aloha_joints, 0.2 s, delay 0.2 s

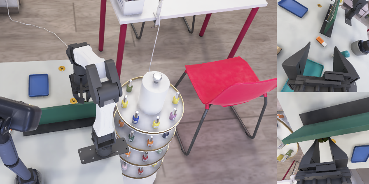R joints 5 2 116 68 89 11, 263 -269 869, -10 2 -99, 10 99 1, 31. L joints 9 -5 141 37 34 112, 276 101 901, -5 -83 -56, -98 -6 18, 75. Camera -519 -63 2046, 52 -30 -80, -35 -93 13
[0.156, -0.091, 2.460, 0.641, 0.600, 1.951, 1.00, 0.091, 0.029, 2.029, 1.185, 1.546, 0.193, 0.41]

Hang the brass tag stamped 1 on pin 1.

[0.156, -0.091, 2.460, 0.641, 0.600, 1.951, 1.00, 0.085, 0.021, 2.041, 1.179, 1.546, 0.181, 0.37]
